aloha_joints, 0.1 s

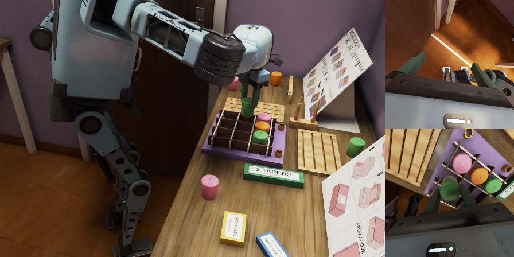R joints 81 66 -80 113 -103 83 40, 407 -340 924, 1 0 -100, 13 -99 0, 45. L joints -36 8 -10 109 0 -25 3, 138 196 638, 52 -16 -84, -18 -98 7, 110. Torso joints 490. Base. Camera -141 -1168 1447, 32 77 -55, 93 -37 3
[-0.632, 0.140, -0.183, 1.904, -0.008, -0.444, 0.052, 1.00, 1.415, 1.153, -1.397, 1.981, -1.801, 1.454, 0.695, 0.41, 0.490, 0.000, 0.000, 0.000]

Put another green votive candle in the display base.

[-0.632, 0.140, -0.183, 1.904, -0.008, -0.444, 0.052, 1.00, 1.384, 1.142, -1.409, 1.961, -1.830, 1.420, 0.692, 0.33, 0.490, 0.000, 0.000, 0.000]
